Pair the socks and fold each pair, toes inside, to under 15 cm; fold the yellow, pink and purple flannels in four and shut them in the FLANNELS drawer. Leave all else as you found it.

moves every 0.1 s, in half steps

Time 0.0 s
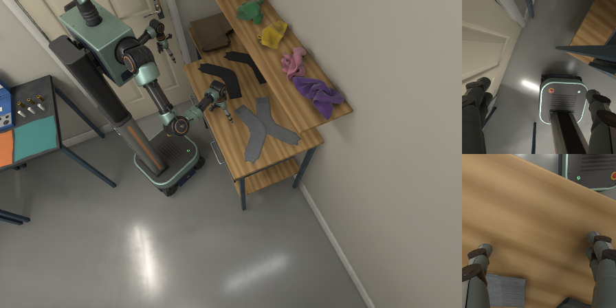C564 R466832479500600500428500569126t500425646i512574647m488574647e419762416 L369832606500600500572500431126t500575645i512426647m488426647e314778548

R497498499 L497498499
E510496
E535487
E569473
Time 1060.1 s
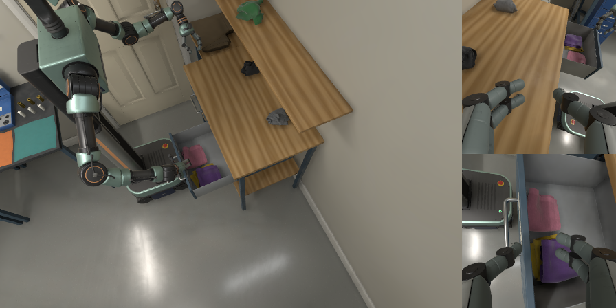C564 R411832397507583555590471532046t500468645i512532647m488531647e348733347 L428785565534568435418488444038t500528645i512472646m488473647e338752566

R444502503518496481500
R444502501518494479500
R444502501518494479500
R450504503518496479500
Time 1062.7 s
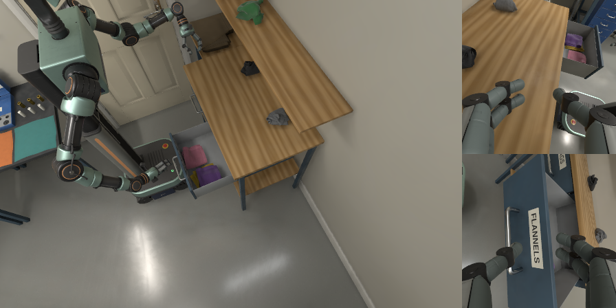C564 R388839399552553567556420520046t500468645i512532647m488531647e319738356 L428787565534568435418488444038t500528645i512472646m488473647e339754566

R499548502e501550504 L497548501e500544500
R499552502e502554507 L498554499e501546498
R498548499e501550504 L498550499e501546498
R496542499e502542501 L498540499e500542500
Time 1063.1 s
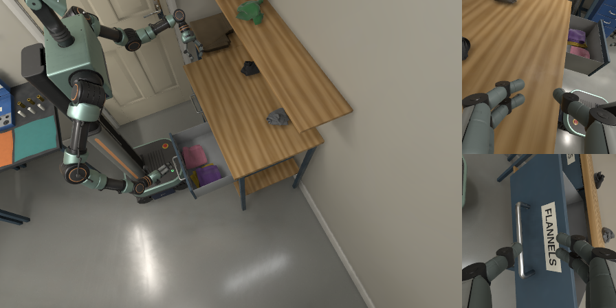C564 R388850399552553567556420520046t500468645i512532647m488531647e319749357 L428798565534568435418488444038t500528645i512472646m488473647e339763566

R496538499e501540498 L497536501e499542502
R498538499e501540498 L497538501e500542500
R500538500e501540498 L498538499e500542500
R500534500e501538496 L498534499e500542500
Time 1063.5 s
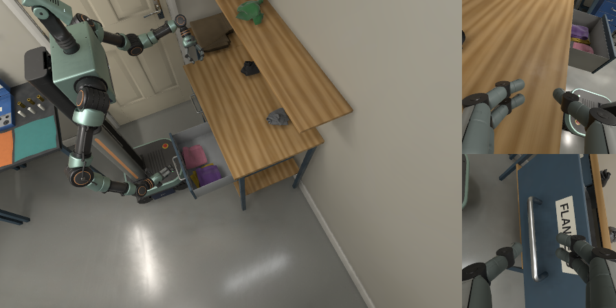C564 R388858399552553567556420520046t500468645i512532647m488531647e319758357 L428807566534568435418488444038t500528645i512472646m488473647e339772566

R498524499e500526489 L498522499e499536502
hold
hold
hold
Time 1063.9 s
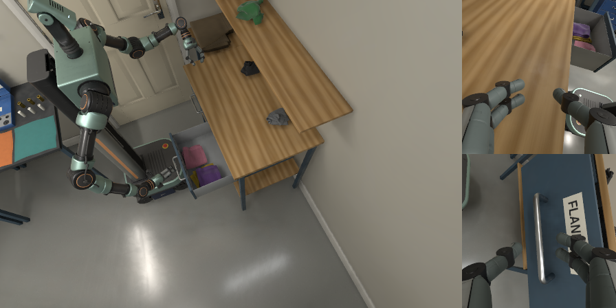C564 R388861399552553567556420520046t500468645i512532647m488531647e319761356 L428810566534568435418488444038t500528645i512472646m488473647e339777566

hold
hold
R505504508 L498500499
R513508517
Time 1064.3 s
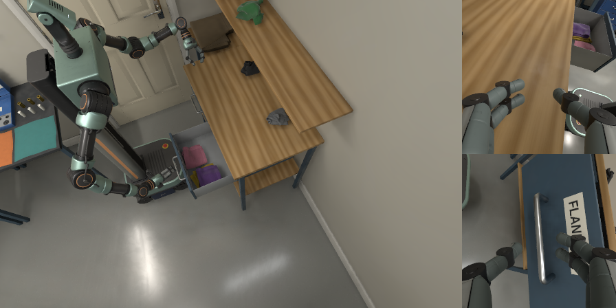C564 R389862400552553567556420520046t500468645i512532647m488531647e319762356 L428810566534568435418488444038t500528645i512472646m488473647e339777566

R516512521
R514512520
R514512520
R514510520502500501500
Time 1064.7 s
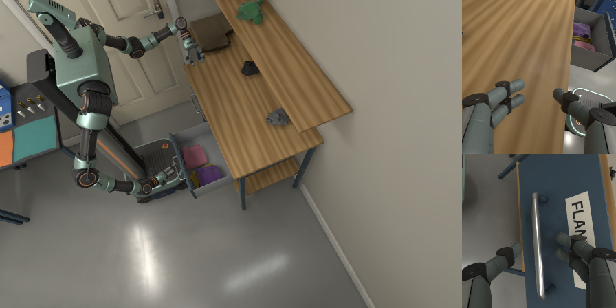C564 R392865404552553567556420520046t500468645i512532647m488531647e320766360 L428810566534568435418488444038t500528645i512472646m488473647e339777566

R515510518
R513510517
R509506512
hold
